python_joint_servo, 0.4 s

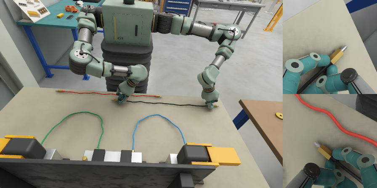R joints 78 -1 -108 103 -144 131 151, 342 -33 868, -1 -50 -87, 1 87 -50, 22, tips 0 29 102, 12 7 147, -12 7 147. L joints 94 77 -127 114 -157 96 109, 347 557 865, 1 50 -87, 2 87 50, 16, tips 0 -28 102, 11 -3 144, -9 -1 144. Torso joints 408. Base. Camera 932 69 1484, -72 4 -69, -1 100 7
right.servo_j([1.369, -0.021, -1.888, 1.795, -2.516, 2.290, 2.631])
right.gripper.move(0.022)
right.move_thumb(0.000, 0.029, 0.102)
right.move_index(0.012, 0.007, 0.147)
right.move_middle(-0.012, 0.007, 0.147)
left.servo_j([1.634, 1.348, -2.224, 1.992, -2.735, 1.670, 1.902])
left.gripper.move(0.016)
left.move_thumb(0.000, -0.028, 0.102)
left.move_index(0.011, -0.003, 0.144)
left.move_middle(-0.009, -0.001, 0.144)
torso.move(0.408)
base.move(0.000, 0.000, 0.000)

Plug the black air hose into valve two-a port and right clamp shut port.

right.servo_j([1.361, -0.020, -1.893, 1.792, -2.521, 2.283, 2.632])
right.gripper.move(0.007)
right.move_thumb(0.000, 0.029, 0.103)
right.move_index(-0.006, -0.003, 0.135)
right.move_middle(0.007, -0.004, 0.135)
left.servo_j([1.635, 1.348, -2.224, 1.992, -2.734, 1.672, 1.901])
left.gripper.move(0.001)
left.move_thumb(0.000, -0.028, 0.101)
left.move_index(-0.003, -0.001, 0.137)
left.move_middle(0.005, -0.001, 0.137)
